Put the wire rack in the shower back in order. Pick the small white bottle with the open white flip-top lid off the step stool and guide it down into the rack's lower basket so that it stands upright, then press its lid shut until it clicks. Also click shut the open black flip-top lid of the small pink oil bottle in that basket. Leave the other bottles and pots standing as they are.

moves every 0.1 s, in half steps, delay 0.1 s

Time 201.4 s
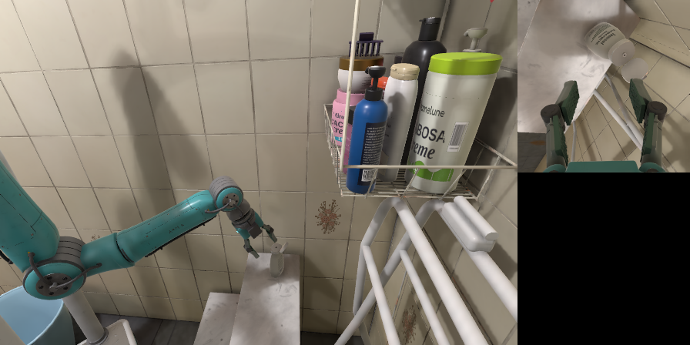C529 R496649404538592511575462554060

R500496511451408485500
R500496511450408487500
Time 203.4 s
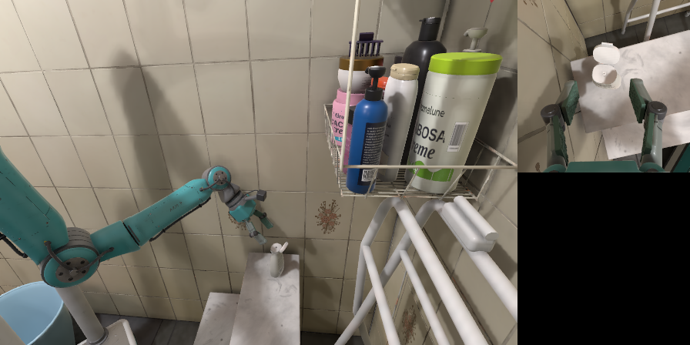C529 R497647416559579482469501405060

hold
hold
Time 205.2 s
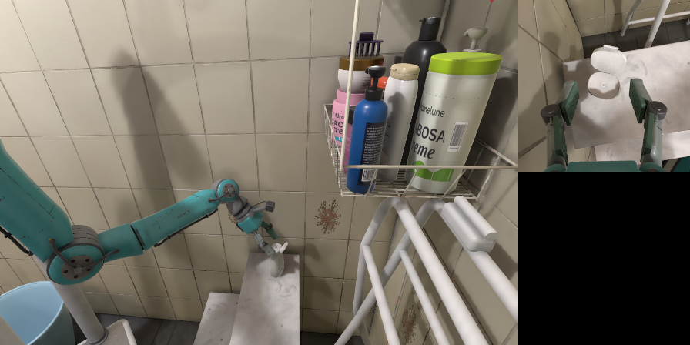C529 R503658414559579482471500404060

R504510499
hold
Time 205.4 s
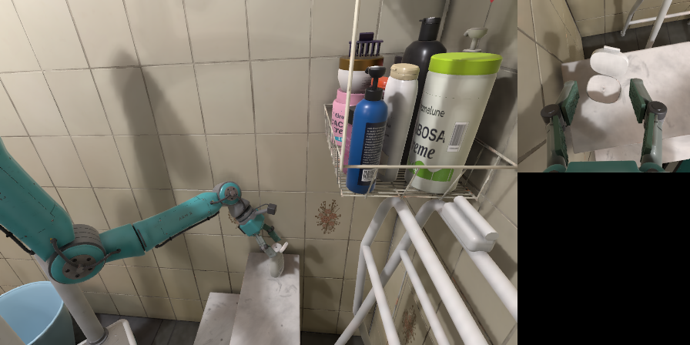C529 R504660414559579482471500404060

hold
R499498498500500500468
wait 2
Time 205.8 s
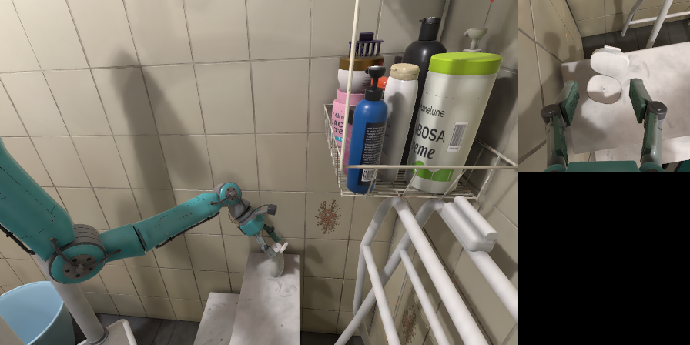C529 R504660414559579482471500404060

hold
hold
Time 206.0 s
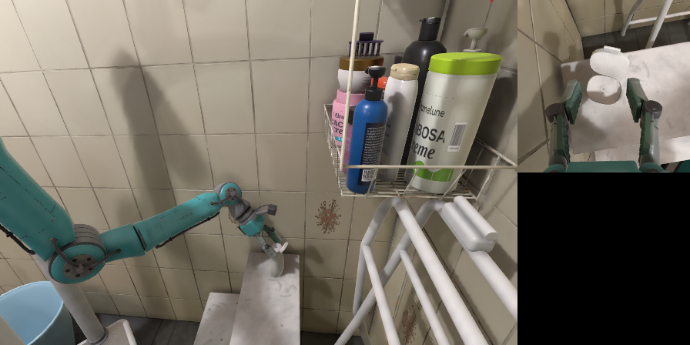C529 R504660414559579482471500404046

hold
hold
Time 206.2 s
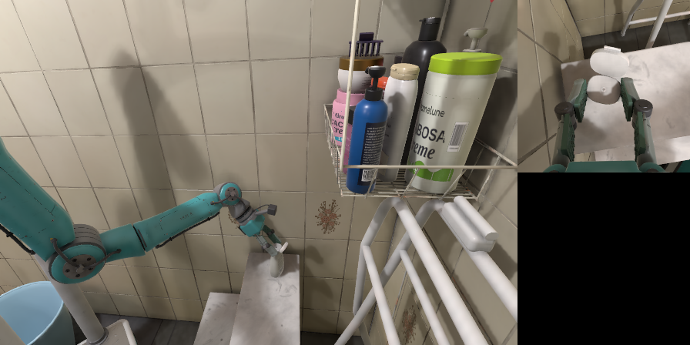C529 R504660414559579482471500404039

hold
R499480498
R499460498
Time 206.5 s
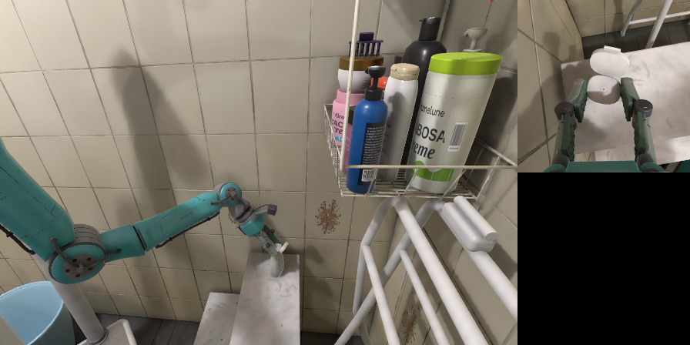C529 R504660414559579482471500404039

R499438496
R498420494
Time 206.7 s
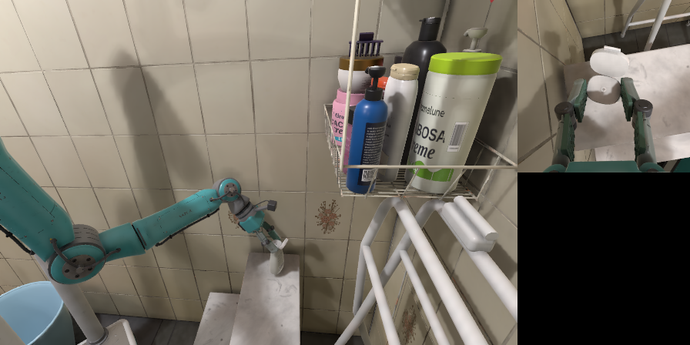C529 R504655413559579482471500404039

R499408492500498496500
R501402491500498494500
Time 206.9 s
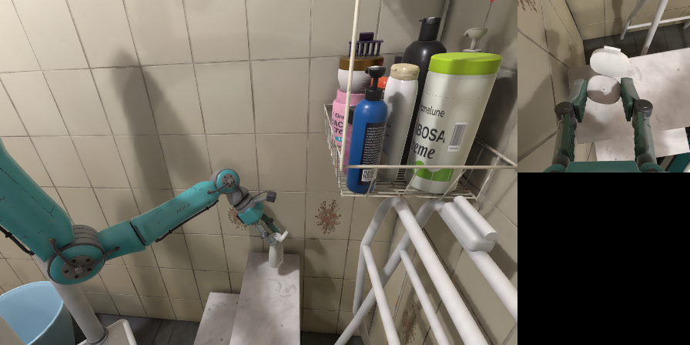C529 R504643413560578483472500404039

R500396489498498494500
R502390489497498493500
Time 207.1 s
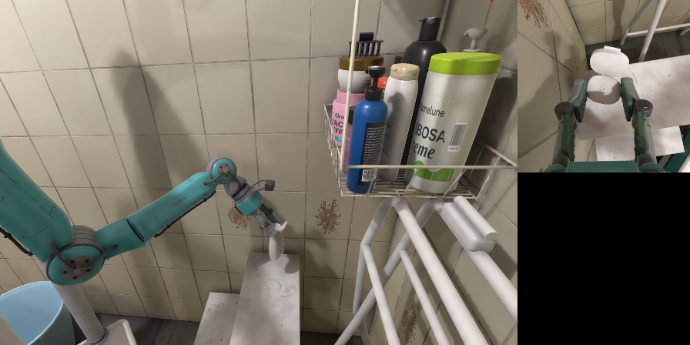C529 R504632411561577483473500404039

R501388487498496490500
R501388487499496492500
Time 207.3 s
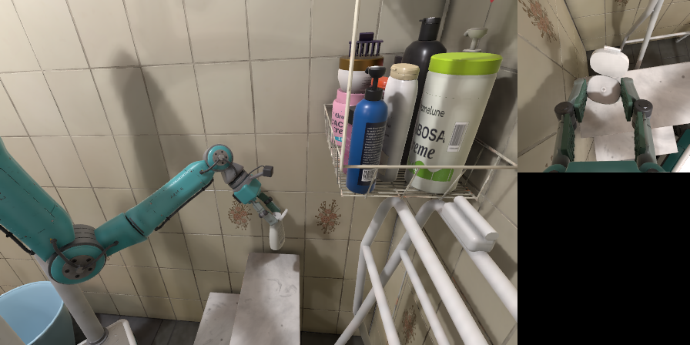C529 R504623411563576483474501403039

R502388489497496493500
R504388488496496491500
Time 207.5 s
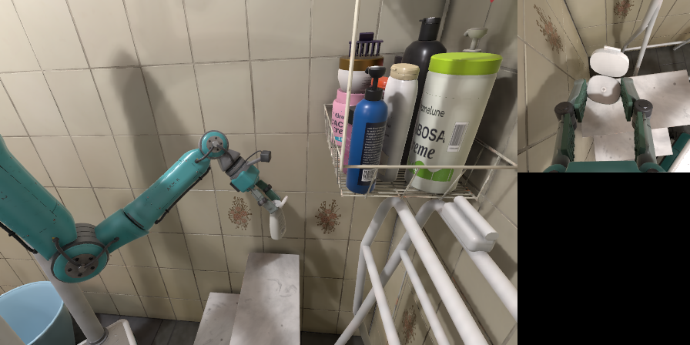C529 R504611409566574484476501403039

R501388487498496490500
R501390487499496492500
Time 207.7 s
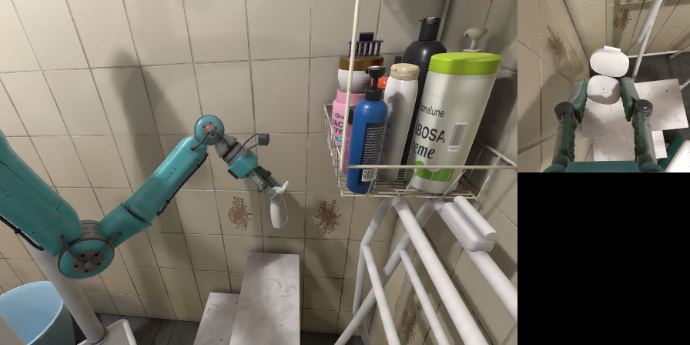C529 R505599408568571484477501403039

R502388489499496492500
R502388489498496490500
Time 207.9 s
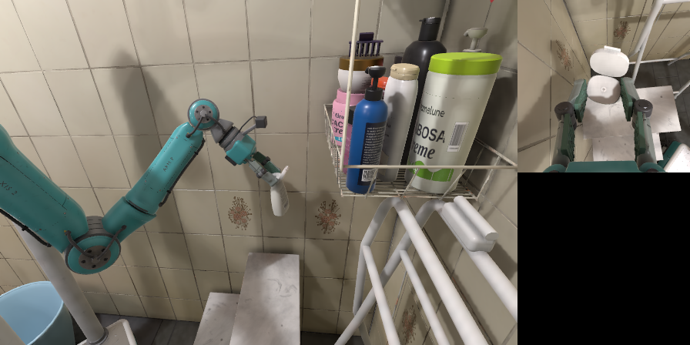C529 R505584406571569486480501402039

R501390487498496490500
R501390487499496492500
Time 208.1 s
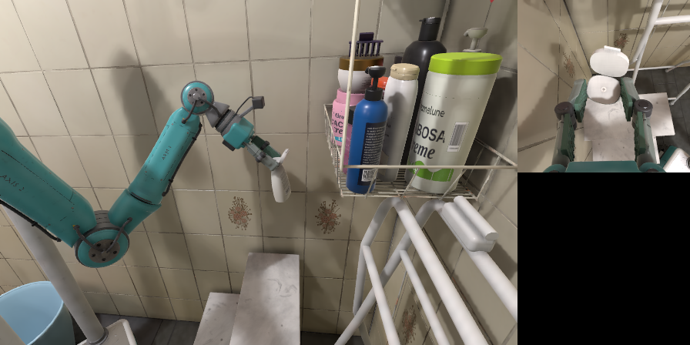C529 R505575405573567486481501402039

R501388487499496492500
R501388487496496491500
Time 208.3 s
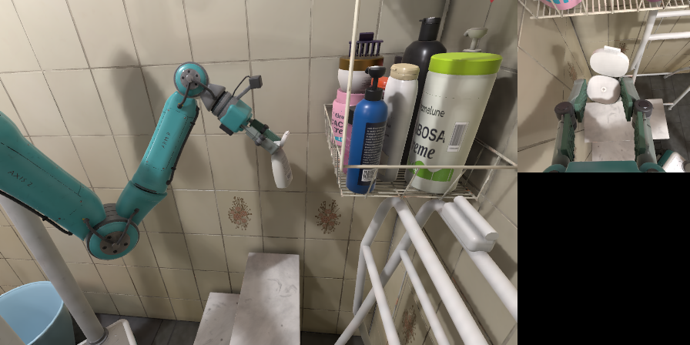C529 R505563404575564488483501402039

R501390487496496491500
R501390487499496492500
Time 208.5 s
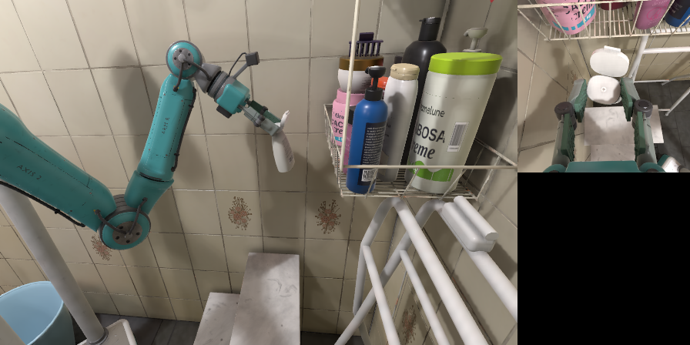C529 R506548402578561488485500401039

R505390485499496492500
R511392485499498492500
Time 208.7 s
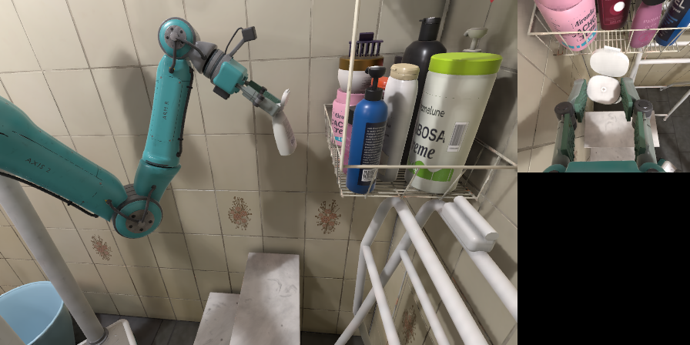C529 R506536401580559489486500401039

R523404482500500494500
R536418482
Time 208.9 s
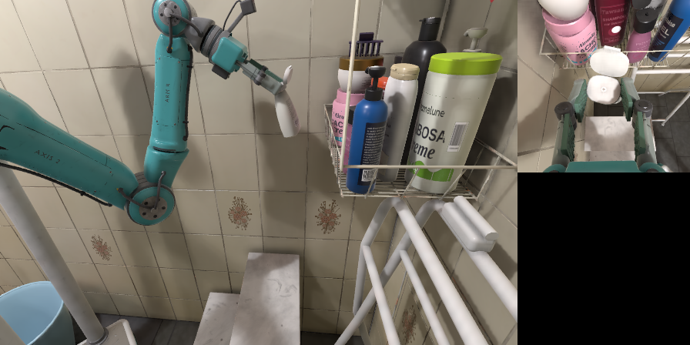C529 R508527399581557489487500401039

R548434479499502498500
R554448479499504498500
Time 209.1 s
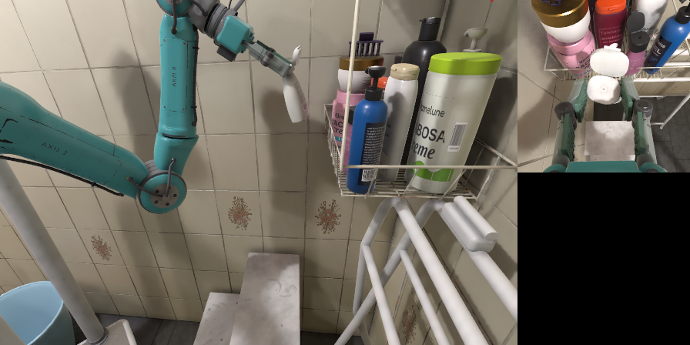C529 R513519397581557489486500401039

R545464483500504500500
R530476488
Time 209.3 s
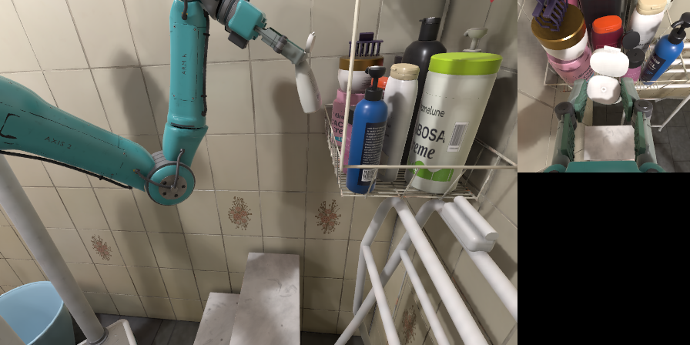C529 R520514395581558487484500401039

R512488493
R501494497
